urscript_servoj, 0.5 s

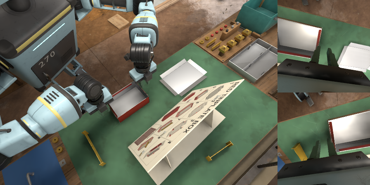R joints 121 30 -103 114 -91 79 -73, 430 -98 75, 0 -1 -100, 39 92 -1, 23. L joints 110 27 -87 94 84 -91 43, 519 110 82, -1 1 -100, 40 92 0, 23. Torso joints 401. Base. Camera 767 -234 725, -33 39 -86, 85 51 -10
servoj([2.1193, 0.5177, -1.8040, 1.9865, -1.5899, 1.3747, -1.2766]) # right
rq_move(202) # right
servoj([1.9151, 0.4796, -1.5158, 1.6472, 1.4591, -1.5844, 0.7581]) # left
rq_move(202) # left
set_torso([0.401])
set_base([0.000, 0.000, 0.0000])

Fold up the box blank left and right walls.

servoj([2.0967, 0.4974, -1.8139, 1.9635, -1.6137, 1.3608, -1.2744]) # right
servoj([1.9066, 0.4466, -1.5167, 1.6503, 1.4495, -1.5841, 0.7938]) # left
